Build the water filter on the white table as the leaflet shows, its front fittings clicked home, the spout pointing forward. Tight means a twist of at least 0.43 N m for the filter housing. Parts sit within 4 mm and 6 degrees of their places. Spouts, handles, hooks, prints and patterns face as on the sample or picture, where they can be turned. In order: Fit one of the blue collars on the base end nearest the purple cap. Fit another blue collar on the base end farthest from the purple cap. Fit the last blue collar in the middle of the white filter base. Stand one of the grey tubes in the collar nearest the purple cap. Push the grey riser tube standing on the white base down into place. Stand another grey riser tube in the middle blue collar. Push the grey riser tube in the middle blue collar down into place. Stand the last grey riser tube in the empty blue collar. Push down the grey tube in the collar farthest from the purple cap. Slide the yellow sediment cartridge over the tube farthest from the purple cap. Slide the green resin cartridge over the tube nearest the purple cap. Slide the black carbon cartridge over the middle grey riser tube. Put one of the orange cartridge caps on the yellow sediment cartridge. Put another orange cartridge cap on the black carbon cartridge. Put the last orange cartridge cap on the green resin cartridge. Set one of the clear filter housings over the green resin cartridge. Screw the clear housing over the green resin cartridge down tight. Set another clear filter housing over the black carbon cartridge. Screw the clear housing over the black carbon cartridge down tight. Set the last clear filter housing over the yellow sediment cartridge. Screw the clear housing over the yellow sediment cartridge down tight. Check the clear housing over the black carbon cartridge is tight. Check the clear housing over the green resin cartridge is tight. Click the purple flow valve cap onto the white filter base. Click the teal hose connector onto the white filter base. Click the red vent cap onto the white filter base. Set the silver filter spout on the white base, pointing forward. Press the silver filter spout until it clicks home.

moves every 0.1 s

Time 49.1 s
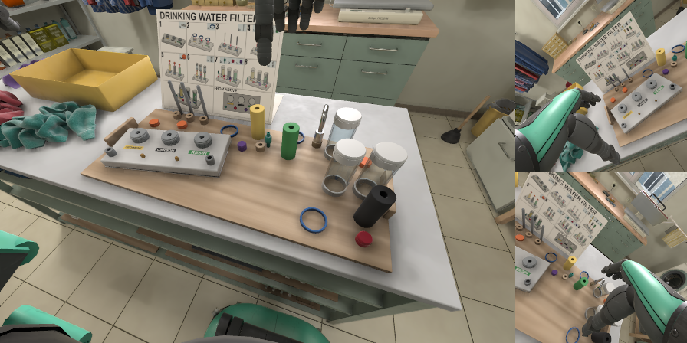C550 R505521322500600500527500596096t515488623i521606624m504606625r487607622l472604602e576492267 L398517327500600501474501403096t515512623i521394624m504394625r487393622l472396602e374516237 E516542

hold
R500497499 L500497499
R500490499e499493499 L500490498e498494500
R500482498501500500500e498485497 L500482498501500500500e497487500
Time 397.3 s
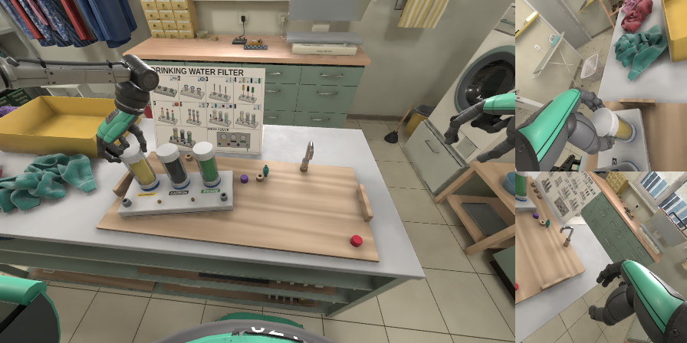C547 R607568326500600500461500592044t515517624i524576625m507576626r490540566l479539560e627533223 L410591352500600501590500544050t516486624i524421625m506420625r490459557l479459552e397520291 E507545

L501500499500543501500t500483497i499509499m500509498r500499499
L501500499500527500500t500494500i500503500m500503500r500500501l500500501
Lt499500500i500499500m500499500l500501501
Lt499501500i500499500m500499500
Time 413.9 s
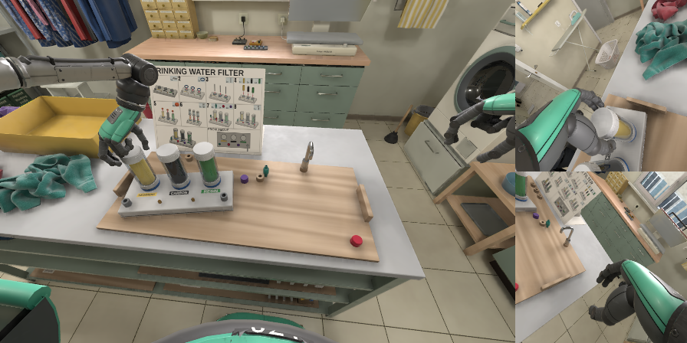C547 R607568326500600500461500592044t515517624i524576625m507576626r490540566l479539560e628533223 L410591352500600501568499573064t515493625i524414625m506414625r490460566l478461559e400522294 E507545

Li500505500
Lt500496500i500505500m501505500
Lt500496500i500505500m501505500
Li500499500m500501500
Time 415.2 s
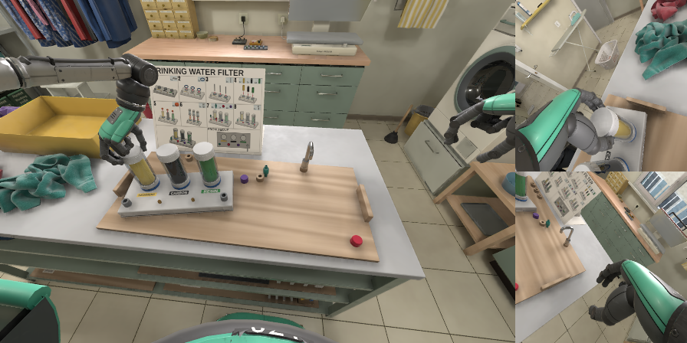C547 R607568326500600500461500592044t515517624i524576625m507576626r490540566l479539560e628533223 L410591352500600501569499573051t515486624i524420625m506421625r491460560l479460555e400522294 E507545

L500499500500503500500
L500500500500519500500r499499497l500499498e495494495
L500500500500536500500
L500500500500544500500
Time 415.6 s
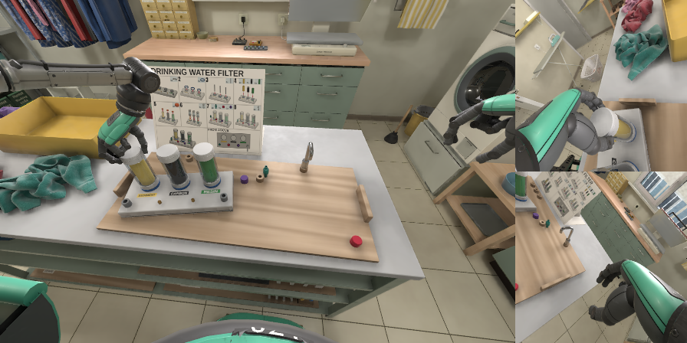C547 R607568326500600500461500592044t515517624i524576625m507576626r490540566l479539560e627533223 L410592352500600501590500544051t515486624i524420625m506421625r490460557l478459552e397520291 E507545

L500500500500543500500t501484498i499509499m500509498l500500499e482494481
L500500500500527500500t500494500i500503500m500503500l501500500
Lt500501500i500499500m500499500r500500501l500500501
L501500501500501500500i500498500m500498500l500500501
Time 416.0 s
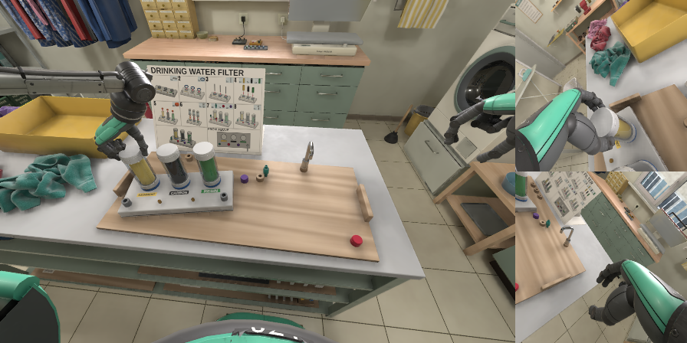C547 R607568326500600500461500592044t515517624i524576625m507576626r490540566l479539560e628533223 L410591352500600501599500513054t516488624i524419626m506420625r490460558l478459553e392518286 E507545

Lt499501500i500498500m500498500
Lt500502500i500498500m500498500
Lt500505500i500495500m500495500r500500501l501501501
Lm500494500r500500503l501502503
Li500497500m500497500r500500504
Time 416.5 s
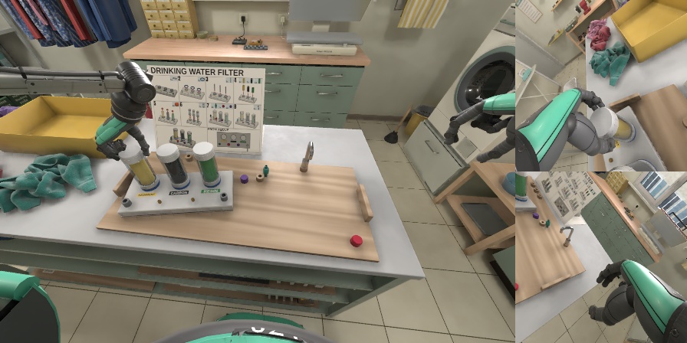C547 R607568326500600500461500592044t515517624i524576625m507576626r490540566l479539560e628533223 L410591352500600501599500513063t515492624i524414626m506414625r490460559l479460554e392518286 E507545

Ll501501503
L499500499500497500500r500500502l500500502
L499499499500481500500r500500502l500500502
L499499500500464500500r500500502l500500502
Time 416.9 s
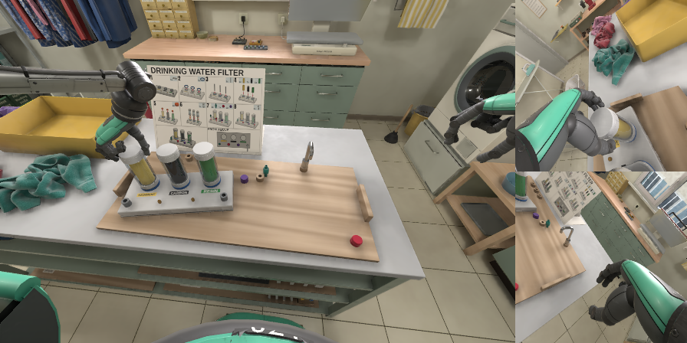C547 R607568326500600500461500592044t515517624i524576625m507576626r490540566l479539560e628533223 L410591352500600501597500524065t515493624i524413626m506413625r490460563l479461557e394519288 E507545

L500500501500456500500r500500502
L500500501500457500500r500500502l500500502
L500499500499473500500r500500502e512502510
hold
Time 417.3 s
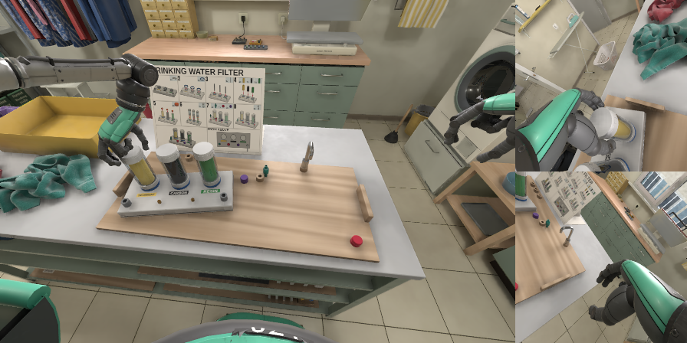C547 R607568326500600500461500592044t515517624i524576625m507576626r490540566l479539560e627533222 L410591351500600501569500572065t515493624i524413626m506414625r490460565l478461560e400521294 E507545

L500499499500499500500
Lt500497500i500502500m500503500
L500500500t500495500i500505500m500505500
Lm500505500
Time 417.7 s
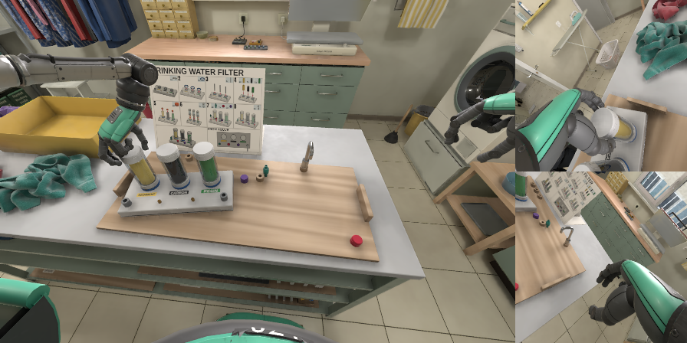C547 R607568326500600500461500592044t515517624i524576625m507576626r490540566l479539560e628533223 L410591352500600501568500573060t515491624i524415626m506416625r490460566l478461560e401521294 E507545

Lt500495500i500505500m500505500
Lt500496500i500505500m500505500
Lt500496500i500505500m500501500
Li500501500m500502500
Lt500488499i499504500m500506499r500500498l501499498
Lt501480497i499508499m500510498r500500497
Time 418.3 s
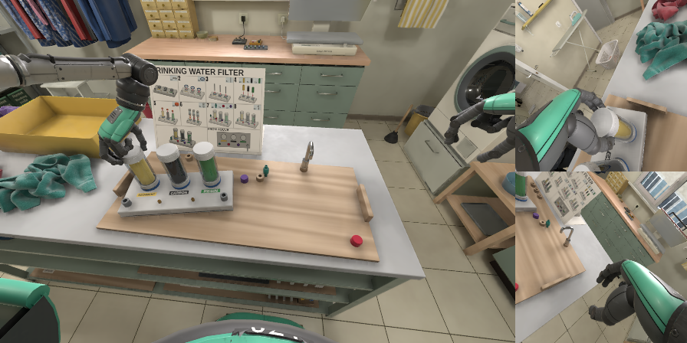C547 R607568326500600500461500592044t515517624i524576625m507576626r490540566l479539560e628533223 L410591352500600501568500573053t515487625i524420626m506419626r490460566l478461560e401521294 E507545

Lt501478496i499510498m500511497l501499497
Lt501478496i499512498m500513497r500500497
Lt501478496r500500497l500500498
Ll500500498
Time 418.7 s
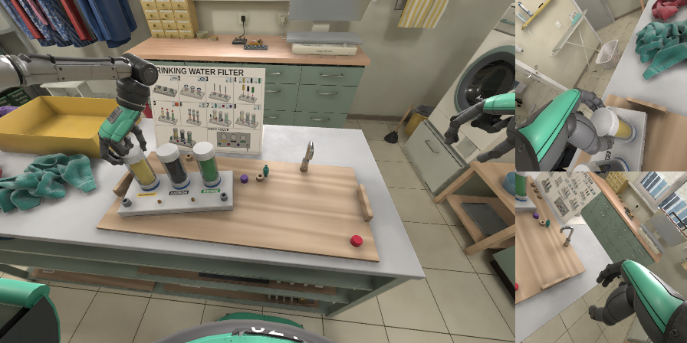C547 R607568326500600500461500592044t515517624i524576625m507576626r490540566l479539560e628533223 L410591352500600501568500573050t515486624i524421625m506420625r490460561l479460556e401521294 E507545

Lr500500497l500500498
hold
L500499500500503500500r500499497l500499498
L500500500500519500500
L500500500500536500500
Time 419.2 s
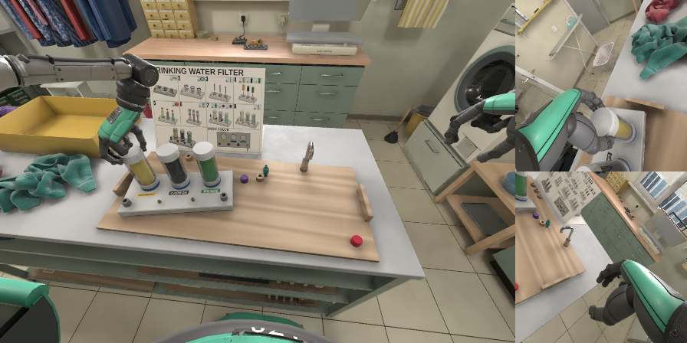C547 R607568326500600500461500592044t515517624i524576625m507576626r490540566l479539560e628533223 L410591352500600501576500564050t516486624i524420625m506420625r490459558l478459553e399520293 E507545

L500500500500545500500r500499498l500499498
L500500500500543500500t501483497i499509499m500509498r500499499e481493480
L500500500500527500500t500494500i500503500m500503500r499500500l501500500
Lt500501500i500499500m500499500r500501501l500501501
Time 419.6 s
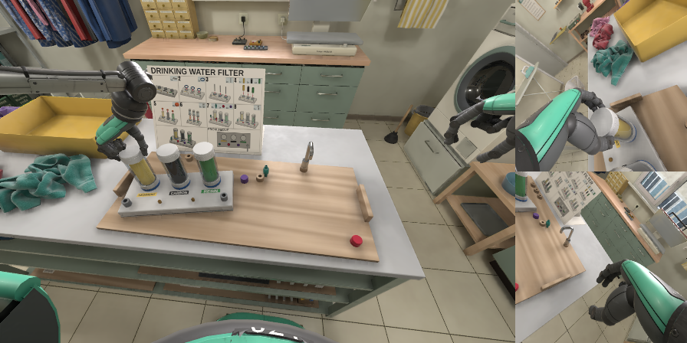C547 R607568326500600500461500592044t515517624i524576625m507576626r490540566l479539560e628533223 L410592352500600501599500513051t516486624i524420625m506420625r490458557l478458552e392518286 E507545

Li500499500m500498500
L501500500t499501500i500498500m500498500
Lt500502500i500498500m500498500
Lt500506500i500495500m500495500r500500501l501500501
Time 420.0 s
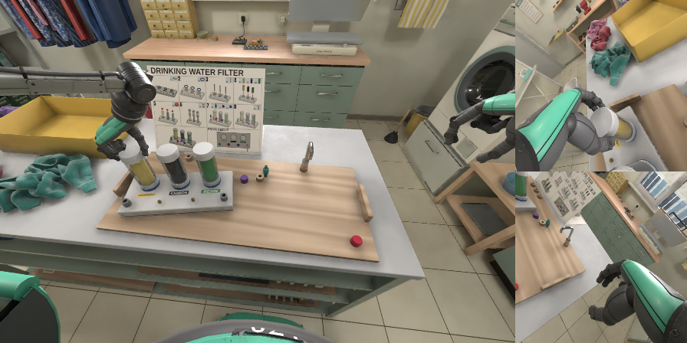C547 R607568326500600500461500592044t515517624i524576625m507576626r490540566l479539560e627533223 L410591352500600501599500513056t516488625i524418625m506418626r490459558l478459553e392518286 E507545

Lt500505500i500495500m501494500r500500504
Li500497500m501497500r500501504l501502503
Lt499501500r500502503l501503503
L500500500500497500500r500500502l501502503
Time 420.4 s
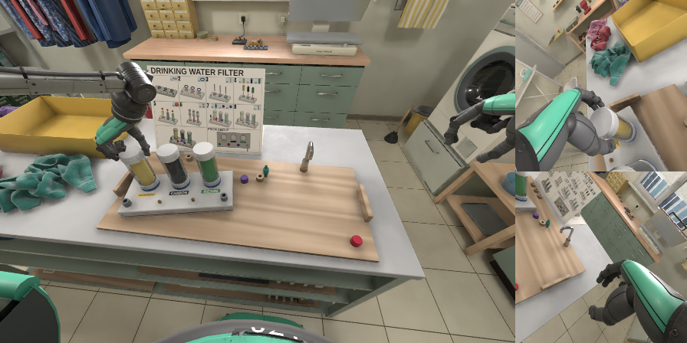C547 R607568326500600500461500592044t515517624i524576625m507576626r490540566l479539560e628533223 L410592352500600501599500513065t516493625i524414625m507413626r490461562l479461555e392518286 E507545

L499500500500482500500r500500502l500500502
L499499500500466500500l500500502
L500499501500458500500r500500502
L500500501500460500500l500500502
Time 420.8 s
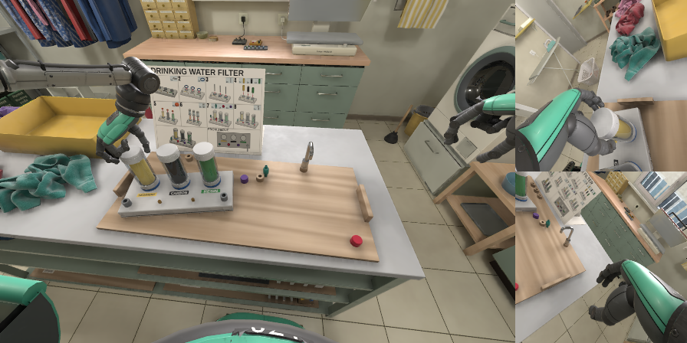C547 R607568326500600500461500592044t515517624i524576625m507576626r490540566l479539560e628533223 L410591352500600501585500553065t515493625i524414625m507413626r491461564l479462558e398520292 E507545

L500500500500475500500r500500502
Lr500499501l500499501
hold
Lt500498500i500503500m500503500
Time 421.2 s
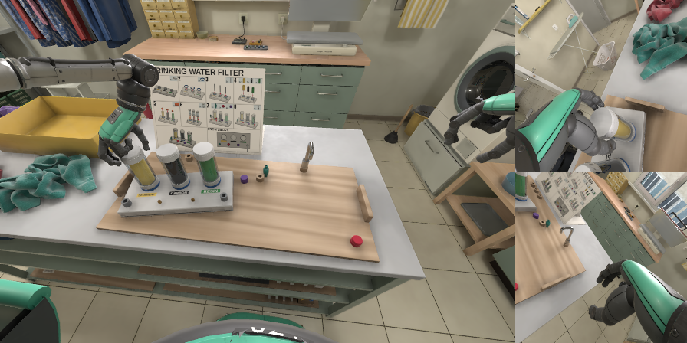C547 R607568326500600500461500592044t515517624i524576625m507576626r490540566l479539560e628533223 L410591352500600501571499570065t515493625i524414625m507413626r491460566l479461559e400522294 E507545

Lt500495500i500505500m500505500
Li500505500m500505500
Lt500496500i500505500m500505500
Lt500496500i500505500m500505500
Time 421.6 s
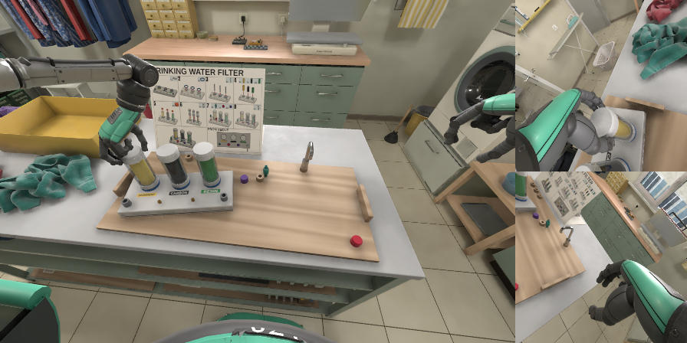C547 R607568326500600500461500592044t515517624i524576625m507576626r490540566l479539560e628533223 L410591352500600501571500570055t515488625i524419625m507419626r491460566l479461559e400522294 E507545

Lt500496500i500501500m500501500
Lt500499500m500501500
Lt500491500i499504500m500504499r499500499l500500499
Lt501483498i499509499m499509498r499500497l500500497
Lt501478497i499512499m499512497l501500497
Lt501480496r500500497
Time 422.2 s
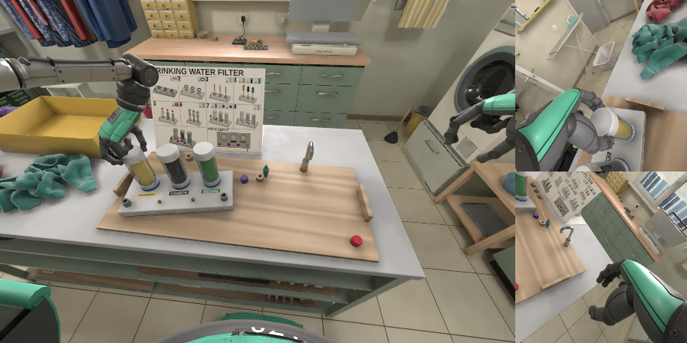C547 R607568326500600500461500592044t515517624i524576625m507576626r490540566l479539560e628533223 L410591352500600501571499570051t515486625i524421625m506420625r490460563l479461557e400522294 E507545

Lt501478496i499513498m500513497r500500497l501499498
Ll501499498
Lr500500497l500500498
Lr500499497l500500498
L500499500500501500500e502496501
L500500500500508500500r500499497l500499498
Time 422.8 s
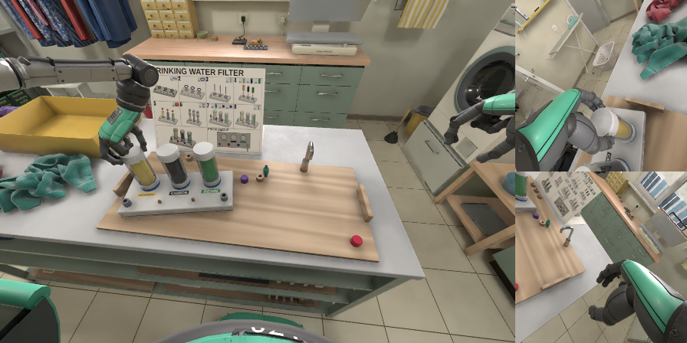C547 R607568326500600500461500592044t515517624i524576625m507576626r490540566l479539560e628533223 L410591352500600501572500570050t515486625i524421625m506421625r490459559l479460553e400521294 E507545

L501500500500515500500t500483497i499509499m500509498r500500499
L500500500500511500500t500494500i500503500m500503500l501500500
L500500500500504500500t500501500i500499500m500499500r500500501l500501501
Lt500501500m500498500
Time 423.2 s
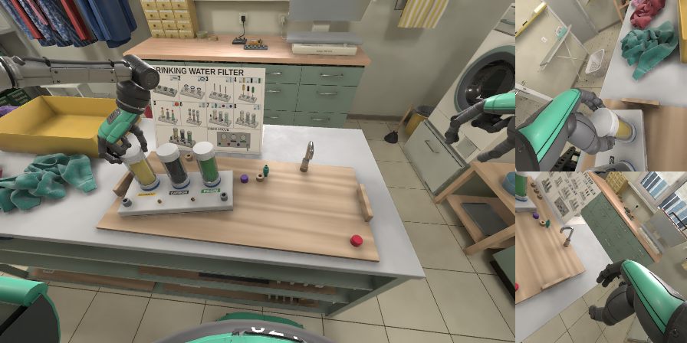C547 R607568326500600500461500592044t515517624i524576625m507576626r490540566l479539560e628533223 L410591352500600501581500559053t516488625i524420625m506420626r490459558l479460553e399520293 E507545

Lt500501500i500498500m500498500r500500501
Lt499502500i500498500m500498500
Lt499505500i500494500m500495500r500500502l501500501
Li500495500r500500503l501500502
Lt500503500m500497500r500500504
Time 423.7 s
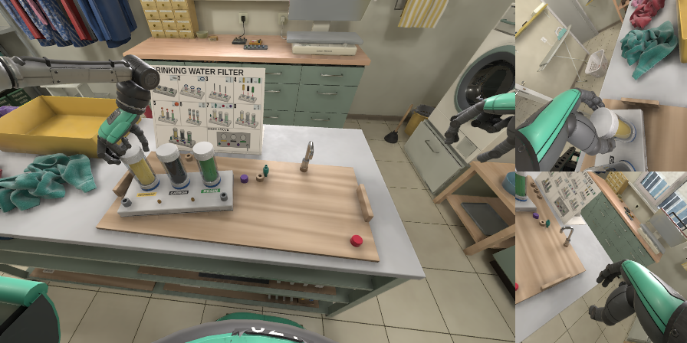C547 R607568326500600500461500592044t515517624i524576625m507576626r490540566l479539560e628533223 L410591352500600501581500559063t515492625i524414625m506414626r490459560l479461554e399520292 E507545

Lr500500504l500500502
L500499500500499500500
L500499500500492500500r500500502l500500502
L500499500500485500500r500500502
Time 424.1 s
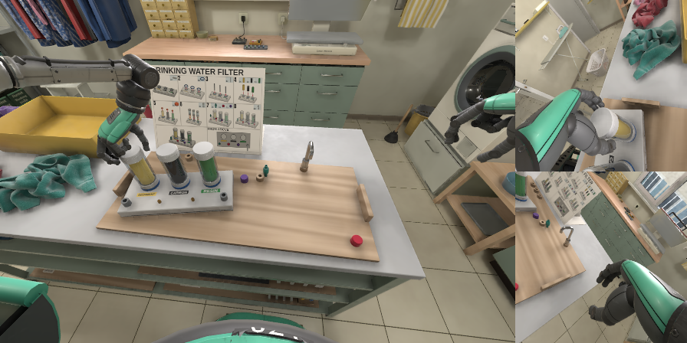C547 R607568326500600500461500592044t515517624i524576625m507576626r490540566l479539560e628533223 L410591352500600501578499563065t515493625i524414625m506414626r490459564l478461556e399521293 E507545

L500500500500489500500l500500502
L500500500500496500500
Lr500500501l500500502
Lt500498500i500503500m500503500
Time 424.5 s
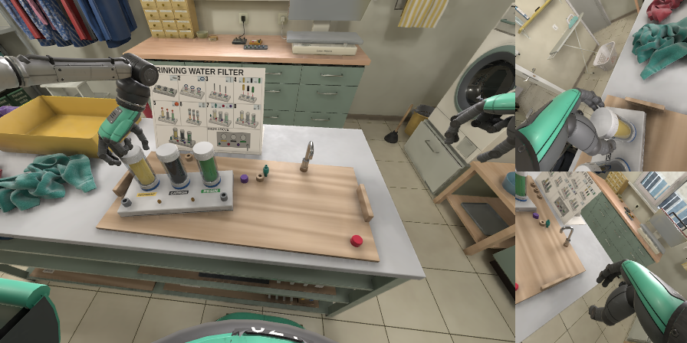C547 R607568326500600500461500592044t515517624i524576625m507576626r490540566l479539560e628533223 L410591352500600501571500570065t515493625i524414625m506414626r490459566l478461559e400521294 E507545

Lt500496500i500505500m500505500
Lm500505500
Lt500496500i500505500m500505500
Lt500496500i500505500m500501500
Lt500496500i500505500
L500500500t500496500i499500500
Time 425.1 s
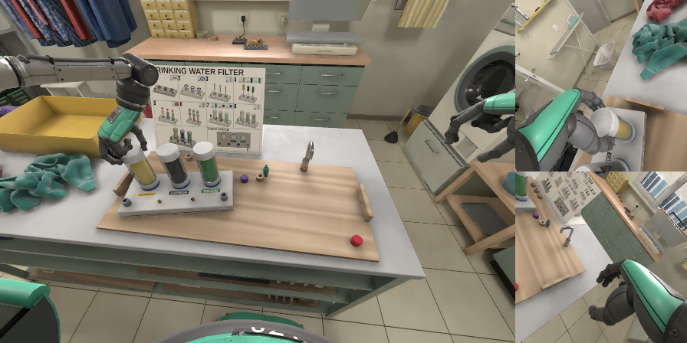C547 R607568326500600500461500592044t515517624i524576625m507576626r490540566l479539560e628533223 L410591352500600501571500570053t515487625i524420626m506419625r490459566l478461559e400521294 E507545

Lt500494500i499503500m500505499r500500499
Lt501486498i499508499m500509498r500500497l501500498
Lt501479496i499512498m500512497
Lr500500497l501499497
Lt501478496i499513498m500513497r500500497
Ll501500498
Lr500500497l500500498
Ll500500498
Lt501483498i499509499m500509499
Lt500494500i500503500m500503500r500500501l500500501
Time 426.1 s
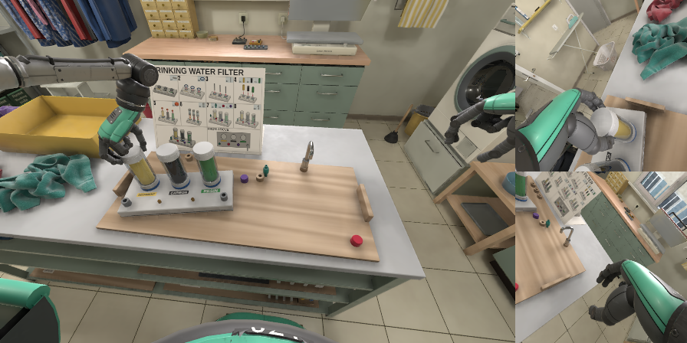C547 R607568326500600500461500592044t515517624i524576625m507576626r490540566l479539560e628533223 L410591352500600501571500570052t515487625i525421625m506420626r491460560l479460555e400521294 E507545

L500500500t500501500i500499500m500499500
Lt500501500i500499500
Lt500502500i500498500m500498500
Lt500502500i500498500m500498500
Lt500505500i500494500m500495500r500500501l501500501
Lm500495500r500500502l500500502
Lt500503500i499497500m500497500
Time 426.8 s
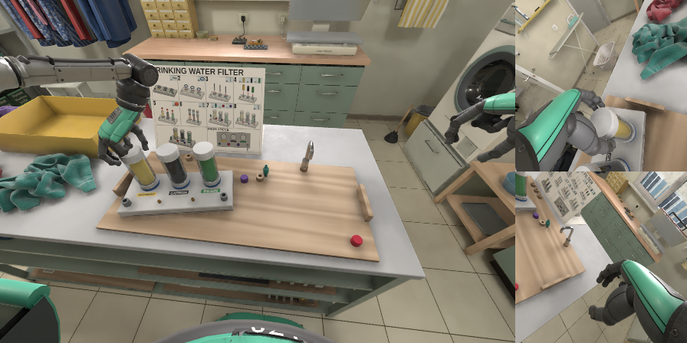C547 R607568326500600500461500592044t515517624i524576625m507576626r490540566l479539560e628533223 L410591352500600501571500570064t515493625i524414625m506413625r491460563l479460557e400521294 E507545

Lr500500502l500500502
Lr500500502
hold
L500499500t500498500i500503500m500503500r499500502l500501502
Lt500495500i500505500m500505500
Li500505500m500505500
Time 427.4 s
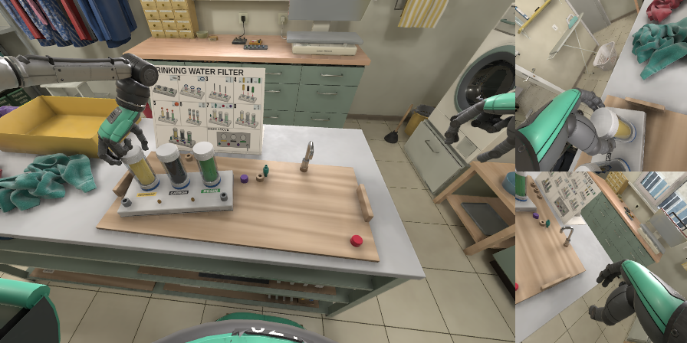C547 R607568326500600500461500592044t515517624i524576625m507576626r490540566l479539560e628533223 L410591352500600501571500570058t515490625i524418625m506417625r490460566l478461560e400521294 E507545

Lt500496500i500505500m500505500r500500501
Lt500496500i500505500m500505500
Lt500496500i500501500m500501500
Lt500497500i500501500m500502500
Lt500489499i499505500m500505499r500500498l501500498
Lt501481497i499510499m500510498r500500497
Lt501479496i499511498m500511497l501500497
Lt501478496i499513498m500513497r500500497l501500497
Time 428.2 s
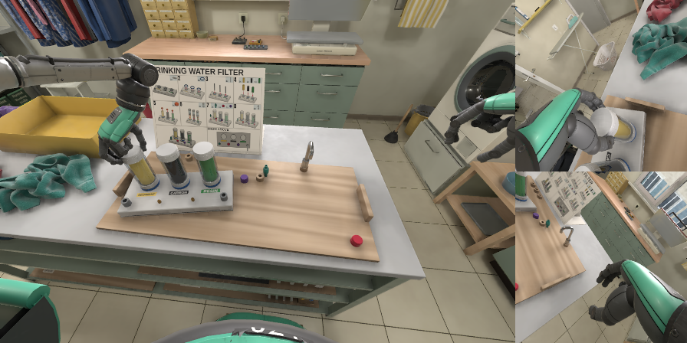C547 R607568326500600500461500592044t515517624i524576625m507576626r490540566l479539560e628533223 L410591352500600501571500570051t515486624i524421625m506420625r490460563l479461557e400521294 E507545

Lr500500497
Ll501500498
Lr500500497l500500498
hold
Lt501483498i499509499m500509498
Lt500494500i500503500m500503500r500500501
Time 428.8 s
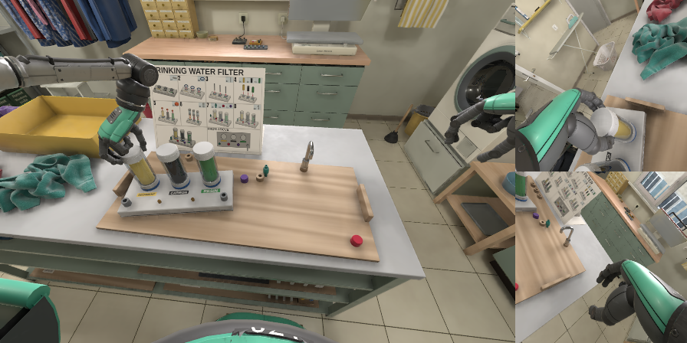C547 R607568326500600500461500592044t515517624i524576625m507576626r490540566l479539560e628533223 L410591352500600501571499570053t515487625i524420625m506419626r490460560l479461554e400521294 E507545

L500500500t500501500i500499500m500499500l501500501
Lt500501500i500499500m500499500
Lt500502500i500498500m500498500
Lt500502500i500498500m500498500
Lt500505500i500494500m500495500r500500501l500500501
Li500495500r500500502l500500502
Lt500503500m500497500r500499504l500500503
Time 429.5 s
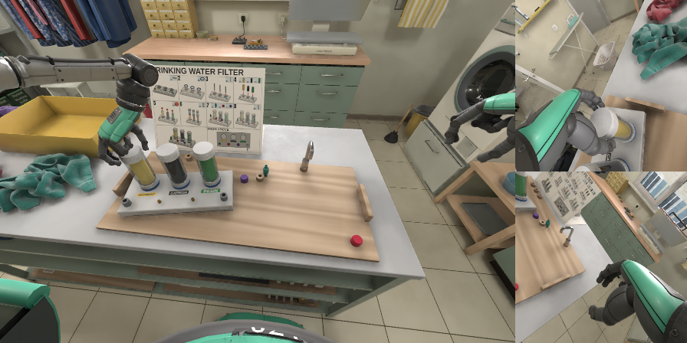C547 R607568326500600500461500592044t515517624i524576625m507576626r490540566l479539560e628533223 L410591352500600501571500570064t515492625i524414625m506414625r490460562l479461556e400521294 E507545

Ll500500503
Lr500500502
Lr500500502l500500502
L500499500t500497500i499503500m500503500
Lt500495500i499505500m500505500
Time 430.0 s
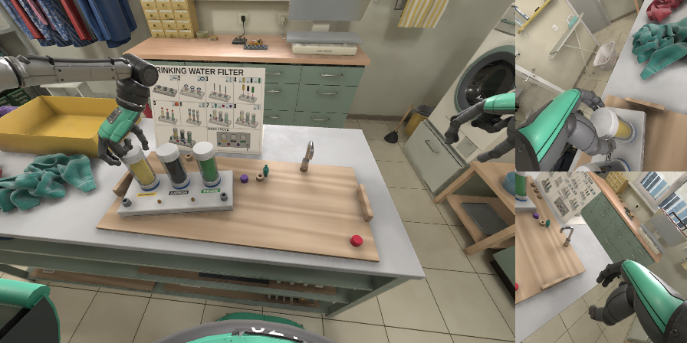C547 R607568326500600500461500592044t515517624i524576625m507576626r490540566l479539560e628533223 L410591352500600501571500570062t515492625i524415625m506415625r490460566l479461560e400521294 E507545

Lm500505500
Lt500496500i500505500m500505500
Lt500496500i500505500m500505500
Lt500496500i500505500m501500500
Li500501500m500502499
Lt500488499i500505500m500506499r500500498l500500498
Lt501480497i499509499m500511498r500500497l501500497
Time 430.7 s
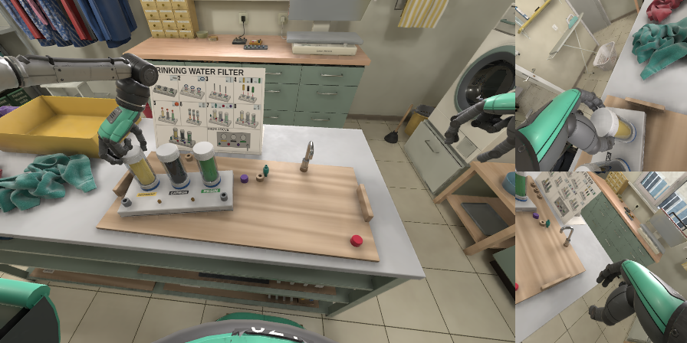C547 R607568326500600500461500592044t515517624i524576625m507576626r490540566l479539560e628533223 L410591352500600501571500570052t515487625i524420626m506419625r490460565l479461559e400521294 E507545

Lt501479496i499511498
Lt501478496i499512498m500513497r500500497l501499497
Li499512498r500500497
Ll500500498
Lr500500497l500500498
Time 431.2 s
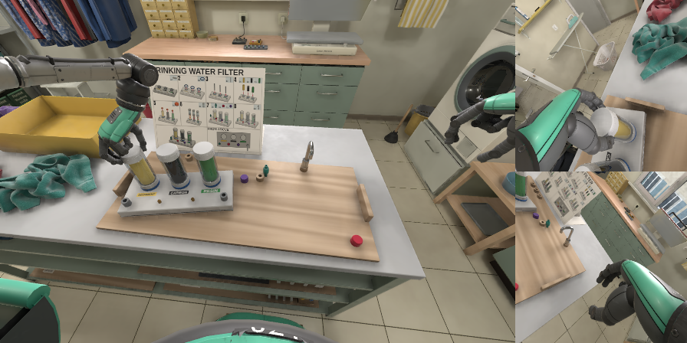C547 R607568326500600500461500592044t515517624i524576625m507576626r490540566l479539560e628533223 L410591352500600501571500570050t515486624i524421625m506420625r491460560l479460555e400521294 E507545

hold
Lt501483498i499509499m500510498
Lt500494500i500503500m500503500r500500501
L500500500t500501500i500499500m500499500l500500501
Lt500501500i500499500m500499500
Lt500501500i500498500m500498500
Lt500502500i500498500m500498500
Lt500505500i500494500m500495500r500500501l500500501
Li500495500r500500502l500501502
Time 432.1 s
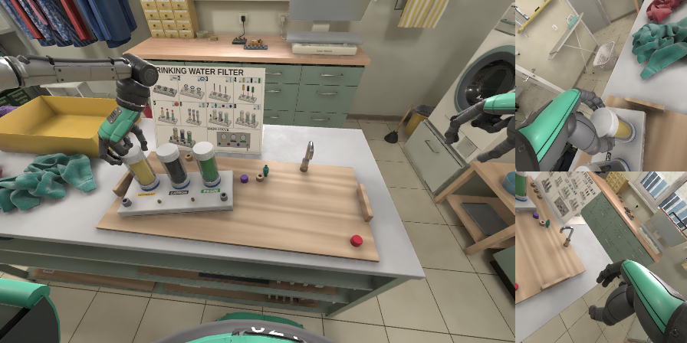C547 R607568326500600500461500592044t515517624i524576625m507576626r490540566l479539560e628533223 L410591352500600501571500570058t515490625i524417625m506416626r491460561l479460555e400521294 E507545

Lm500497500l500501504
Lr499500502
Lr499500502
Ll500500501
Lt500498500i499503500m500503500r500500503l501500501
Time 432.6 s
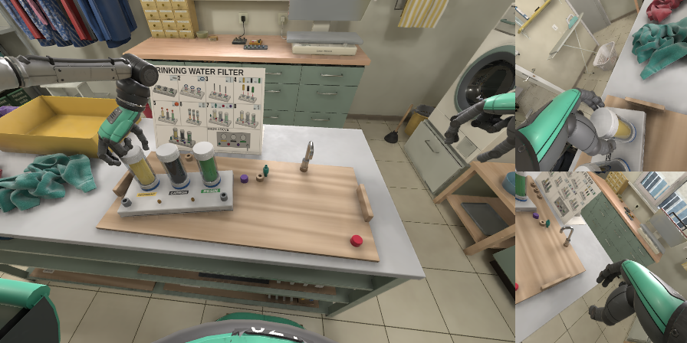C547 R607568326500600500461500592044t515517624i524576625m507576626r490540566l479539560e628533223 L410591352500600501571500570065t515493625i524414625m506413626r490460564l478461559e400521294 E507545

Lt500496500i499505500m500505500
Lt500496500m500505500
Lt500496500i500505500m500505500
Lt500496500i500505500m500505500
Lt500496500i500505500m500501500
Lt499500500i500501500
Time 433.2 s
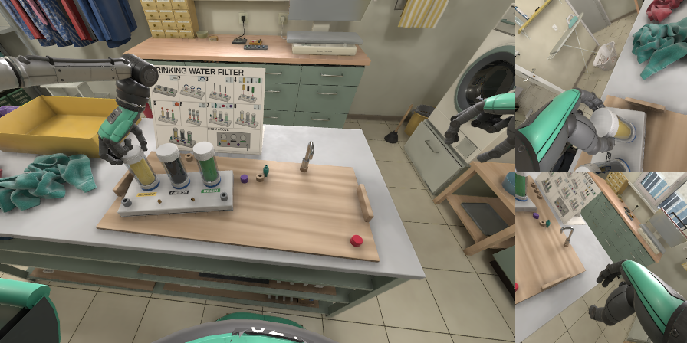C547 R607568326500600500461500592044t515517624i524576625m507576626r490540566l479539560e628533223 L410591352500600501571500570054t515488625i524420626m506419626r490460566l479461560e400521294 E507545

L501499500t500492500i500503500m500504499r500500499l500500499
Lt501484498i499507499m500509498r500500497l500500497
Lt501478496i499511498m500512497
Lr500500497
Lt501478496i499513498m500514497r500500497l501499497
hold
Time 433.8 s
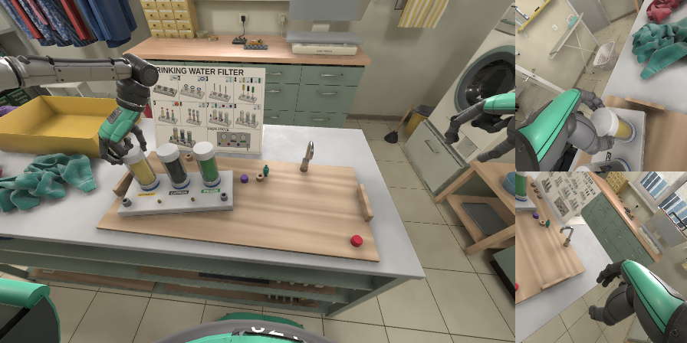C547 R607568326500600500461500592044t515517624i524576625m507576626r490540566l479539560e628533223 L410591352500600501571500570051t515486624i524421625m506420625r490460562l479461556e400521294 E507545

L500499500m500513497r500500497
Lr500499497l500500498
Lt501483498i499509499m500510498r500500498
Lt500494500i500503500m500503500r500500501l501500500
Lt500501500i500499500m500499500l500500501
Lt500501500i500499500m500499500
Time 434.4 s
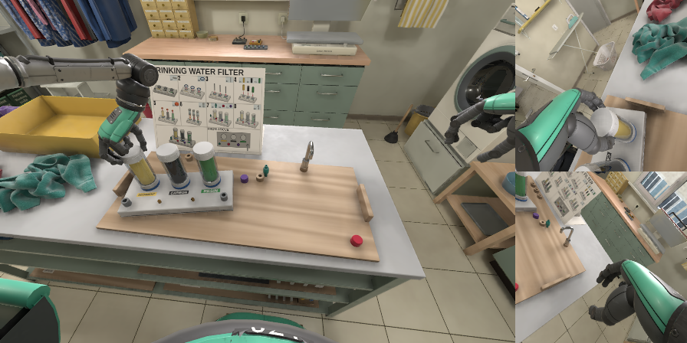C547 R607568326500600500461500592044t515517624i524576625m507576626r490540566l479539560e628533223 L410591352500600501571499570053t515488625i524420625m506419626r490460560l479460554e400521294 E507545

L500500500t500502500i500498500m500498500l500500501
Lt500502500i500498500m500498500
Lt500505500i500494500m500495500r500500501l501500501
Li500495500r500500502l500500502
Lm500497500
